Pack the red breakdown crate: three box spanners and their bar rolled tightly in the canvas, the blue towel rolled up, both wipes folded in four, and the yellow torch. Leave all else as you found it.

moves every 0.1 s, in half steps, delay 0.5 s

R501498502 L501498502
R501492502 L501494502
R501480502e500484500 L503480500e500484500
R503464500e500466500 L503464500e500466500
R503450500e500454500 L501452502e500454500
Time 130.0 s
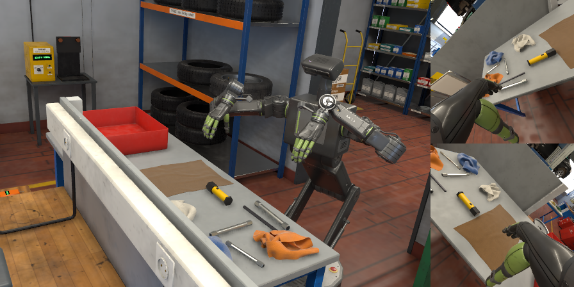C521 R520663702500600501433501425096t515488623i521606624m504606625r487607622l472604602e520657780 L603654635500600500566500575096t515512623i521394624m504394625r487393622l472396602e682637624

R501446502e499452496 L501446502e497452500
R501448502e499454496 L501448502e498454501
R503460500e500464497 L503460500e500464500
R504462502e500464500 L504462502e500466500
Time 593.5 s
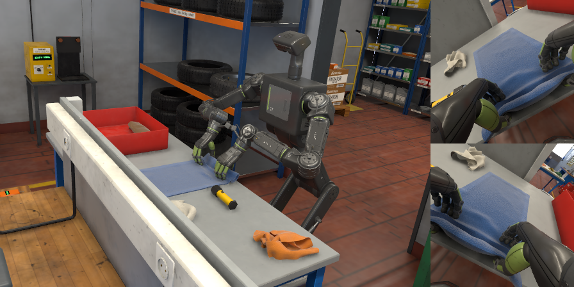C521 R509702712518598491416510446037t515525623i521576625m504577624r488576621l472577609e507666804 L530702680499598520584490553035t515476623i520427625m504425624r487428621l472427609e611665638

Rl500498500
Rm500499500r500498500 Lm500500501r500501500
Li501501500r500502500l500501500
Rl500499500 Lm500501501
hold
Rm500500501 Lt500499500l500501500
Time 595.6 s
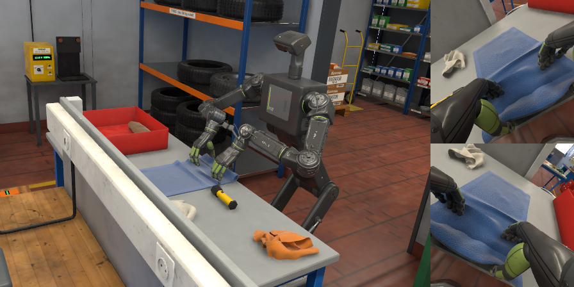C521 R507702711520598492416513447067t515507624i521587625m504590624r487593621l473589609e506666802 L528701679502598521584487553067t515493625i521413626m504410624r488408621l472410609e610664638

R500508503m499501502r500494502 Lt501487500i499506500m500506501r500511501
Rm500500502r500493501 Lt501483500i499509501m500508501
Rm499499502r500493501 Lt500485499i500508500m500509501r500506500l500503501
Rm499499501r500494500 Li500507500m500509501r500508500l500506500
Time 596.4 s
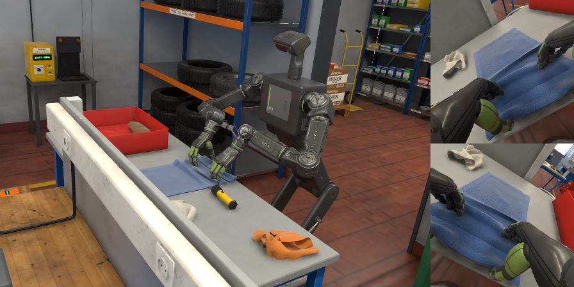C521 R506702710519598492416512447076t515502624i521591625m504596625r487595621l473592608e506665802 L527701678501598521584488553059t516485625i520415626m504406625r488410621l472409609e609665638

Rm499496500 L503504500t500502500i500502500r500506500l500506500
Rr500501500 Lr500504500
Rm499495500r500501500 Lt499502500m500502500r500503500l500503500
hold
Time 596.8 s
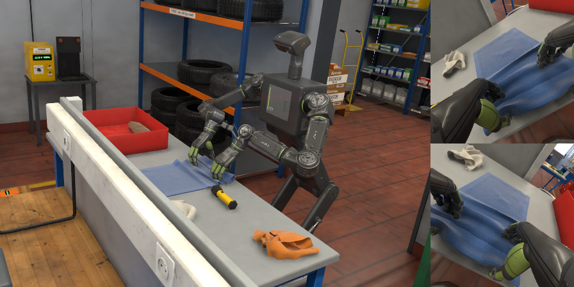C521 R506702710519598492416512447076t515502624i521591625m504595626r487590621l473592608e506665802 L527701678501598521584487553040t516475623i521424625m505417625r488420621l472419609e609665638

Rt500499500i500501500r500502500l499502499 Lt499502501m500501501
R505508503 Lt500504501i501497501m500498501r500498501l500497500
R507508505502500496500m499498501r500502500 L507504502500500497500t500511501i501489501m500492501r499489501l500489501
R511508507503500495500 L508504504502500496500t500517500i500483500m500487500r500482500l500482499
R513508510r500501500 L509504505t500517500i500484500m500487501r500482500l500483498
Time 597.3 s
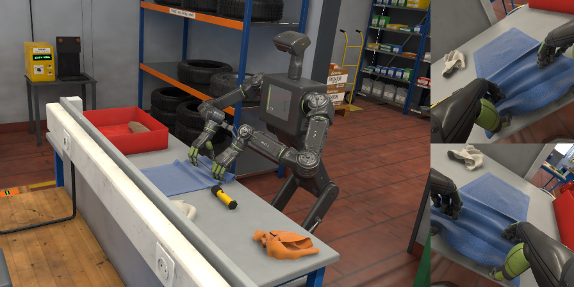C521 R506702710519598492416512447074t515502624i521591625m504593625r488591621l473592608e506665802 L527701678501598522584487553038t515477624i520427625m504422624r488428621l472426609e609665638

R513508510 L512504506m500487500r500483499
R516510510 L515506509m500490501r500487499
R517510512m500499501r499500500 L515508509m500491501r499490499
R517510512 L516508507
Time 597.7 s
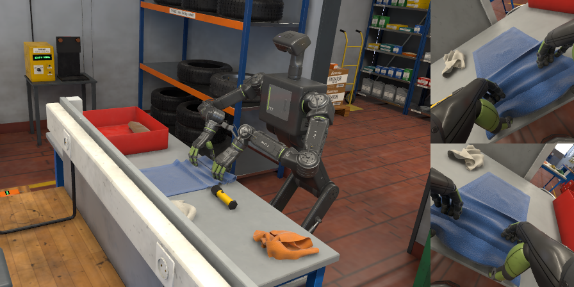C521 R506702711520598492416513447075t515501624i521592625m504592625r488593621l473591609e506666802 L528701678502598522584486553049t515484625i521421626m504420625r488424622l472420610e609665638

R517510512 L518508509
R519510513m500499501 L519508510r499500500
R519510513 L519508510m499502501r500502500
R519510513t500499500i500501500m500500501l499504499 L517508512t500501500i500499500m499499500r500502501
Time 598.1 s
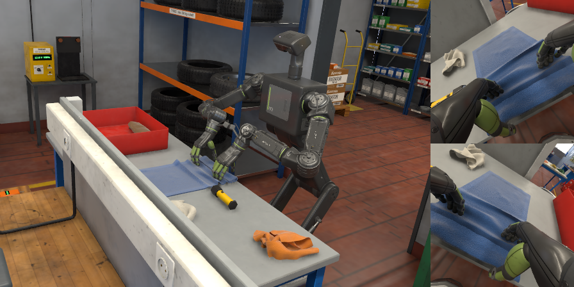C521 R509702712520598492416513447075t515501624i521592625m504592625r488594621l473591609e506666803 L530701680502598522584486553076t515499625i521408626m504407625r488405621l472406608e610665638

R517514512497500505500r500500501 L516514510497500505500t500495500i500501500m499502500r500507501l501501500
R513520510490500516500i500502500m499500501l500504498 L515518509490500516500t500501500i500499500m499505501r500503501l500498499
R512522508485500523500t500499500r501501501l500502499 L513520507485498523500m500506501r500503500l500498499
R512522508483500527500t500498500i500502500m499500501r501502500l500502499e521518529 L512520506483498527500m500506501
